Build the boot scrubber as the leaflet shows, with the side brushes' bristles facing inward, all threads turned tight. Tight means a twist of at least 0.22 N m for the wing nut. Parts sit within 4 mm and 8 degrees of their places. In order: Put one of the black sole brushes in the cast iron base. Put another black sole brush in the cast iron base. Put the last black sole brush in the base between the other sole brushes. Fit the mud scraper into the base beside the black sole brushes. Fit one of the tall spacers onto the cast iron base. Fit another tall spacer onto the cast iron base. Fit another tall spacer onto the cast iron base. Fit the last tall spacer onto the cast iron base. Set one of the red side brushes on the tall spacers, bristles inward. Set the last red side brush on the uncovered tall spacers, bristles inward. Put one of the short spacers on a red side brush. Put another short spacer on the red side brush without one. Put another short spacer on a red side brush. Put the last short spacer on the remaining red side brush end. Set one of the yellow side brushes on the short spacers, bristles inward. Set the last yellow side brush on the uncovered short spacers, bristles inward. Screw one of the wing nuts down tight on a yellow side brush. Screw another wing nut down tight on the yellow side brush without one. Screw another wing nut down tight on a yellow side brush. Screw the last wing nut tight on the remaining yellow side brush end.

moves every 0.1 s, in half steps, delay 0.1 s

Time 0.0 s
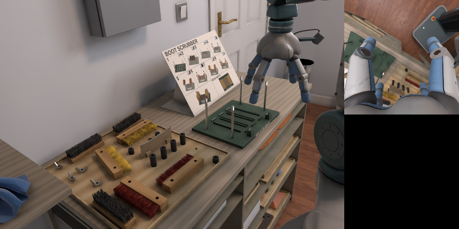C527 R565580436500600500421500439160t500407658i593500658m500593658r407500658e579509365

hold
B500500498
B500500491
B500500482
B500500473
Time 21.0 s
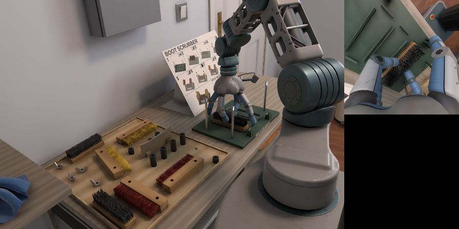C527 R543629485500599483431488429027t500477657i597500655m500523657r403500655e560517445

Rt500496500m500504500
Rt500494500i508500496m500505500r492500496
Rt500494500i514500492m500505500r486500492
Ri519500488r485500491
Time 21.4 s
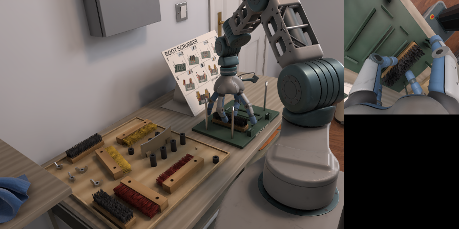C527 R543629485500599483431488429035t500473657i598500655m500527657r402500655e560517445

Ri517500489r483500489
R500490500i513500491r486500490
R500472500i509500493r489500492
R500448500e514482477
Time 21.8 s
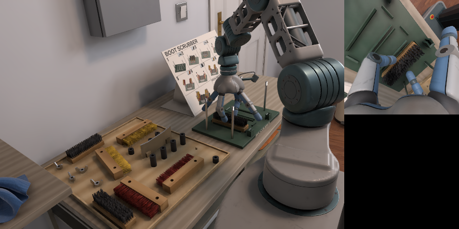C527 R543628486500599483431488429043t500469657i619500643m500531657r382500643e560517445

R500424500r497500497
R499404499
R493396498500502500500i501500499
R476402494500508500500
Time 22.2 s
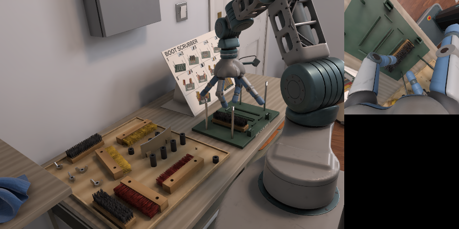C527 R543610485500599483431488429043t500469657i623500639m500531657r376500639e563511438

R451416487501518499500
R423446480502526496500
R404480473502532496500
R397504471504536496500
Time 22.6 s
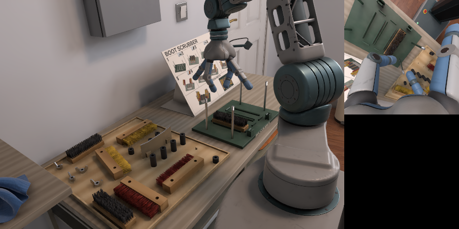C527 R531595482500599486421491440043t500469657i624500638m500531657r376500638e560506431

R397512471506538498500
R396514470504538499500
R396514470504536499500
R395514473504536499500
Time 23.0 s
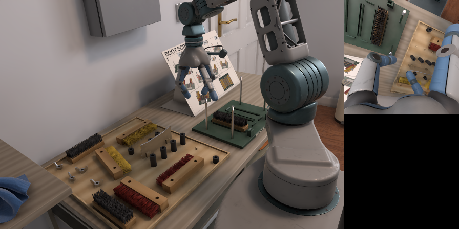C527 R509598476498599490407495464043t500469657i624500638m500531657r376500638e550505429

R395512473504538499500
R397514471504538499500
R396514470506536500500
R396514470506536500500e441514497
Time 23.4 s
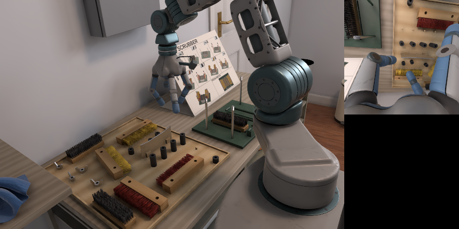C527 R487601470498600493401497490043t500469657i624500638m500531657r376500638e537506428

R395512473504536502500
R397514471504536502500
R397514471504538502500
R396514470504538502500
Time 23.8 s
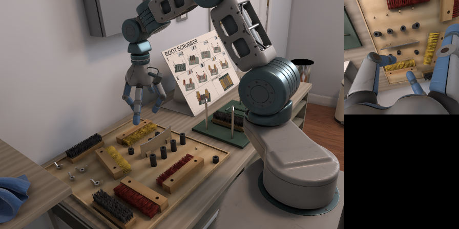C527 R465604464496600498402497517043t500469657i624500638m500531657r376500638e523509427

R398514473504536502500
R397514471505536503500
R394514471504536504500
R397516474504536504500
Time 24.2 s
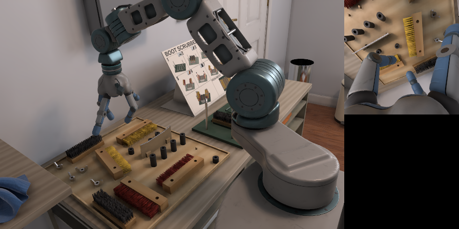C527 R443607458495600502410495543043t500469657i624500638m500531657r376500638e506513425

R398522481504534504500
R404530494504526504500
R412540509503518503500
R426544523501510501500
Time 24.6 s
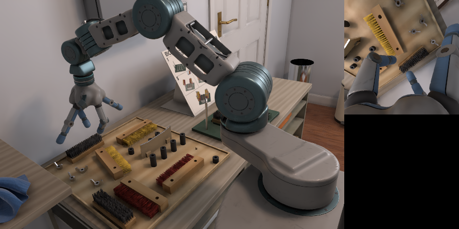C527 R422612455494600505422492562043t500469657i624500638m500531657r376500638e489522422

R440546529501504501500
R460540527
R479532519
R492520509
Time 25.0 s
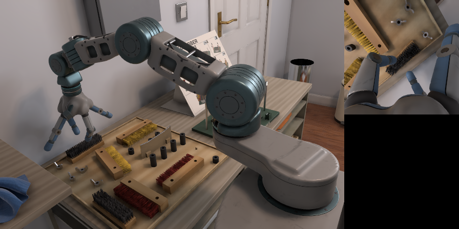C527 R411621460494600505424492565043t500469657i624500638m500531657r376500638e476536424

R498510504
hold
hold
R500498500
R500502500t500497500m500503500
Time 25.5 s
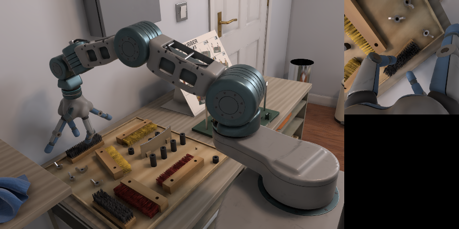C527 R410623461493600505424492564043t500469657i624500638m500531657r376500638e475538424

R500516497
R502530496500498500500
R503534497
R503530500
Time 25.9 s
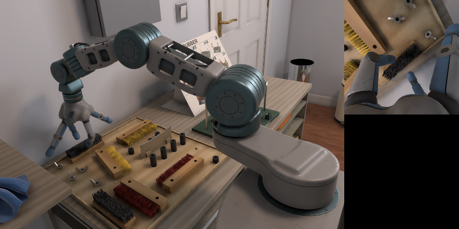C527 R410627460494600505423492564048t500466657i624500638m500533657r376500638e475539424

R500518500
hold
hold
hold
hold
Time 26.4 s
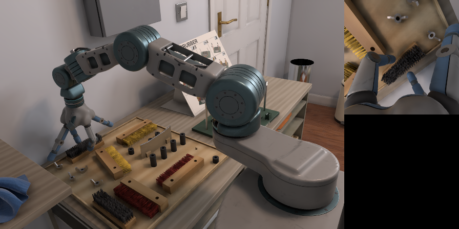C527 R410630460493600505423491564049t500466657i624500638m500534657r376500638e474541425

Rt500504500m500495500
hold
Rt500504500m500495500
Rt500504500m500495500
Rt500504500m500495500
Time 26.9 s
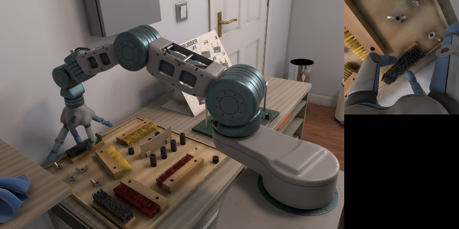C527 R410630460493600505423491564040t500470657i624500638m500529657r376500638e474541425

Rt500504500m500495500
Rt500504500m500495500
Rt500504500m500495500
Rt500499500m500498500
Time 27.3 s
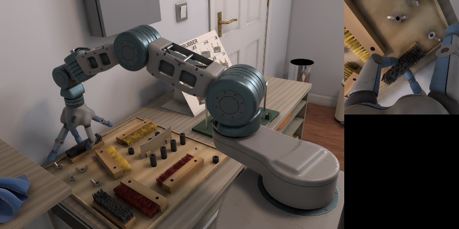C527 R410630460493600505423491564030t500475658i624500638m500524658r376500638e474541425

Rt500504498i499500501m500492496r501500501
Rt500510495i496500504m500485492r504500503
Rt500514493i493500506m500479489r507500506
R500490500i493500506m500481490r507500506
R500472500i493500506r507500505
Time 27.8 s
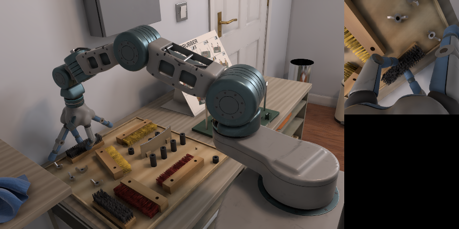C527 R410630460493600505423492564027t500476657i621500641m500521657r380500641e474541425

R513454494i493500505r507500505
R537444478i493500505r507500505
R562444474500504500500i494500504r507500505e561426491
R585454481500512500500t500512495i493500505r507500505
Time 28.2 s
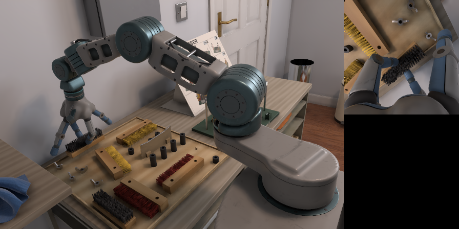C527 R412624459493600506423491564026t500476656i613500647m500521657r387500647e478533423

R597468504499520499500i493500504r507500504
R599480527497526497500
R597486545496532498500i499500500
R596490557496534498500i497500501r504500502
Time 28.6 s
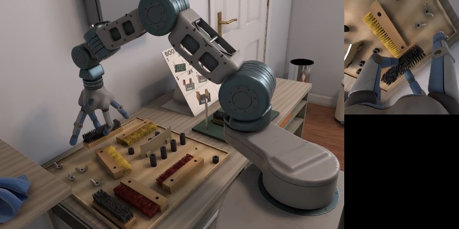C527 R430615457493600507430491571026t500476656i606500652m500521657r395500652e494520423

R594490558499536499500i496500502r505500502
R595490555499536499500i494500503
R596490551499534499500i495500503r504500502
R599490551499534499500
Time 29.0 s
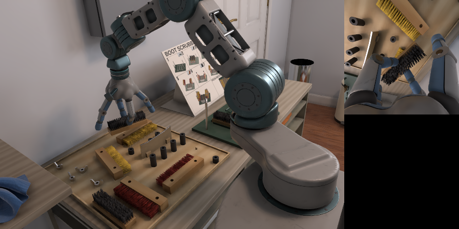C527 R452613470496600507453492588026t500476656i601500654m500521657r401500655e507514428

R598490550499534499500
R598490547499534499500
R598492544499534499500
R600490543499534499500i501500499e557492513
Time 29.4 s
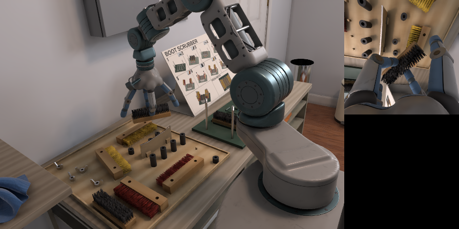C527 R473611481498600507477493597026t500476656i598500656m500521657r403500656e519511431

R601490539499534499500e559494512
R603490537499534499500
R603490534500534497500i499500500m500481490
R603490532501534499500
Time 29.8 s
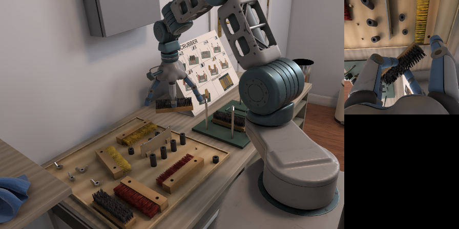C527 R494609489500600506502494600026t500476656i599500655m500521657r403500656e531509434

R604490530501534499500
R606490529501534499500
R603492526500534500500
R605492522500532500500
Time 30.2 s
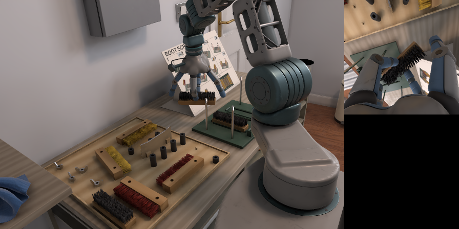C527 R517607496502600507526493596026t500476656i597500656m500521657r403500656e542507434

R606490520500532497500
R608490519500534497500
R605496519501532499500
R605506519503532500500
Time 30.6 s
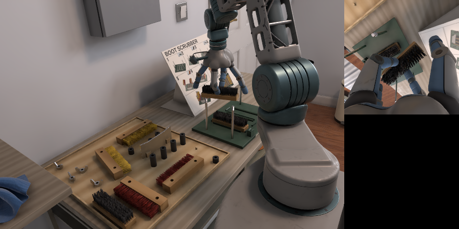C527 R536605500504600506546493589026t500476656i597500656m500521657r403500656e551506435

R591526515501528499500
R569554511501522499500
R542570508501512499500
R521574503501506499500
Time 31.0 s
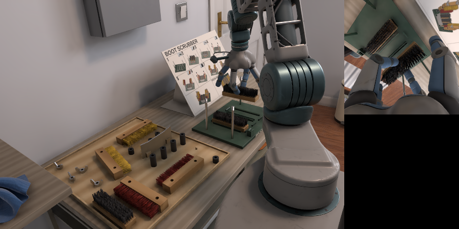C527 R558611504505600506565492575026t500476656i597500656m500521657r403500656e559508439

R506562500
R499544499
R497524500e506510510
hold
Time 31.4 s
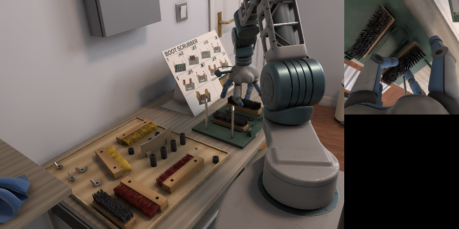C527 R561624504506600506567491573026t500476656i597500656m500521657r403500656e560513445

hold
R499500499
hold
hold
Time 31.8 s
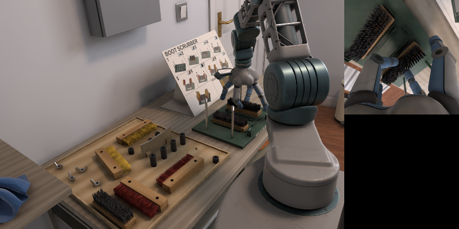C527 R561625505506600506567491574026t500476656i597500656m500521657r403500656e561513446

R501506501500500503500
R501514501
R503518500
R500516500
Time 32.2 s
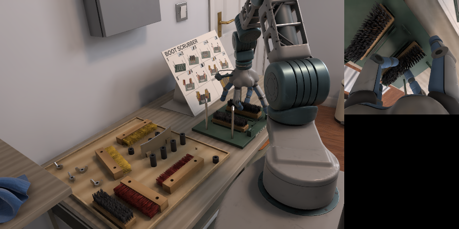C527 R561627505505600506567492574026t500476656i597500656m500521657r403500656e561514446

R500508500500502500500
R500502500
hold
hold
Rt500506498m500490496
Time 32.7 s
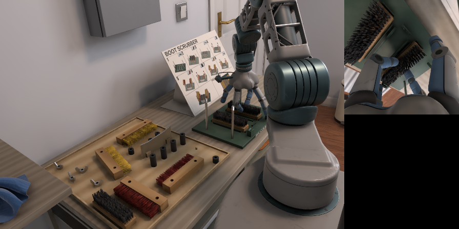C527 R561629505505600506568492573026t500476656i597500656m500521657r403500656e561515448

Rt500501500m500501500
Rt500498500m500502500
Rt500496500m500504500
Rt500495500m500504500
hold
Rt500499500i511500494m500504500r489500494
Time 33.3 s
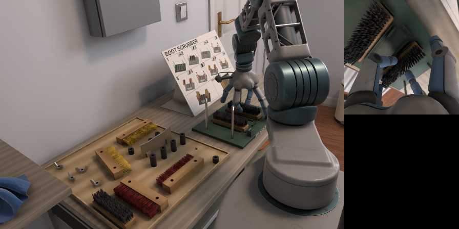C527 R561629505505600506568492573036t500471657i597500656m500526657r403500656e561515448

Rt500499500i515500492m500504500r485500491
R500494500i519500488r485500491
R500484500i517500488r486500490
R500474500i512500491r488500491
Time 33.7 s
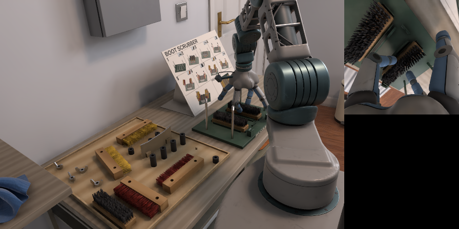C527 R561628505505600506568492573041t500470657i610500649m500530657r390500649e561515447

R500466500t500499501i508500494r490500492
R500466500i504500496
R500474500r496500497
R500486500
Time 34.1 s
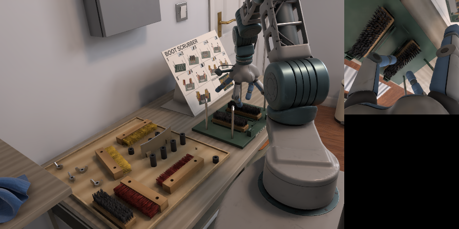C527 R561622505505600506568492573043t500469658i623500639m500530657r378500640e561512444

R500494500
hold
hold
hold
R488488495500496500500t500489500m500512500
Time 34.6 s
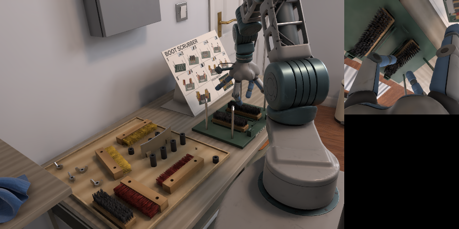C527 R561620505505600506568492573043t500469658i624500638m500530657r376500638e561511443

R472480487500492500500t500477500m500524500
R442484474499482499500t500467500m500534500
R419496463497474500500t500463500m500539500
R402502456497470500500t500467499m500535499
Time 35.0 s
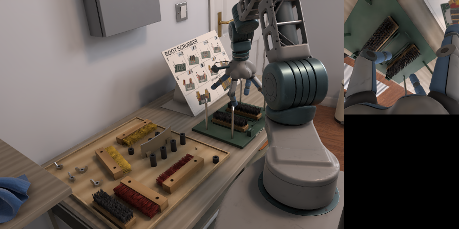C527 R555617502505600507563492577084t500448658i624500638m500550658r376500638e558509440

R397502453497468500500m500524499
R397502450496468498500
R398504449496468498500
R400504445497468500500
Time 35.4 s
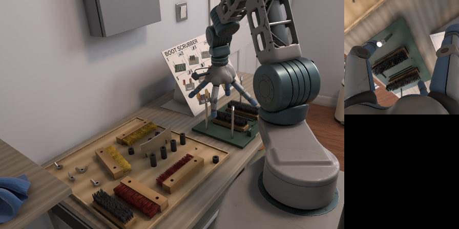C527 R534618492504600506544493590150t500415657i624500638m500584657r376500638e548507435

R401502440497468500500
R404502438497466500500
R407502435497466500500
R410502432496468501500e463498477
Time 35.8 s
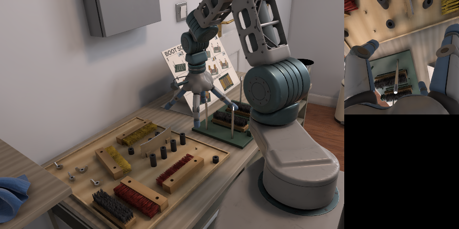C527 R513618480504600505521494598152t500415657i624500638m500586657r376500638e538505430

R414502427496468501500e466498477
R417502424497468500500e463498474
R418502420497468500500
R423504416497470500500
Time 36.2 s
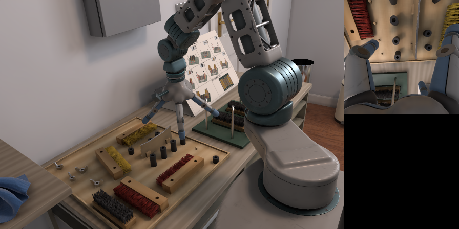C527 R495619464503600504497496600152t500415657i624500638m500586657r376500638e530505424

R426502413497470500500
R430502410497470500500
R433502407499470501500
R438502406497470503500
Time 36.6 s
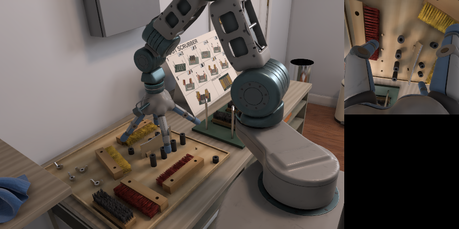C527 R481619448503600503477498597152t500415657i624500638m500586657r376500638e521504417

R441502403496470501500
R443502400497472500500
R448502399499472501500
R449502398499472501500
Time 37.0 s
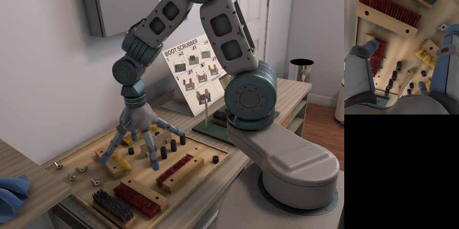C527 R467620428501600502457499590152t500415657i624500638m500586657r376500638e514504409

R449502398499472501500
R449504398497472500500
R452502401497474500500
R458502414499476501500
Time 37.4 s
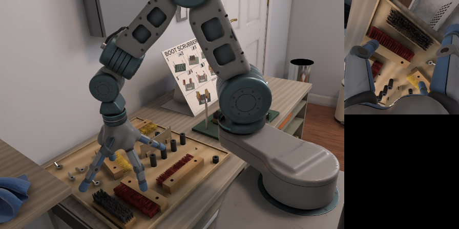C527 R455621404501600501437500578152t500415657i624500638m500586657r376500638e506504400

R465502427499480501500
R476504452499486501500
R486506472
R495506488499498501500e494508500
